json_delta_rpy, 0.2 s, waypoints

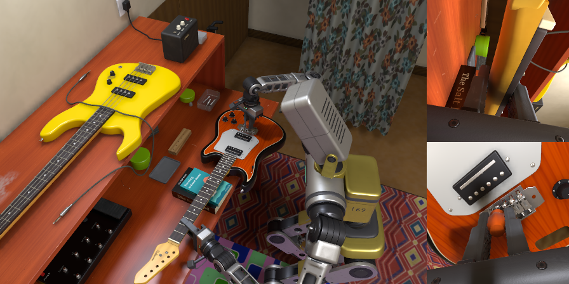R 333 -372 99, 2 6 -100, 74 -67 -2, 17. L 518 145 85, 78 -63 -1, -3 -5 100, 22. Base. Camera 263 916 1368, 12 -67 -73, -99 -15 -3

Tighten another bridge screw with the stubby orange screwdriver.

{"right": {"position": {"x": 0.0, "y": 0.0, "z": 2.0}, "rotation": {"roll": -0.6, "pitch": -0.5, "yaw": 17.9}, "grip": 0.09}, "left": {"position": {"x": 0.0, "y": 0.3, "z": -4.0}, "rotation": {"roll": -0.2, "pitch": 0.2, "yaw": 0.0}, "grip": 0.00}, "base": {"forward": -0.2, "left": 0.0, "turn_left": 0.0}}
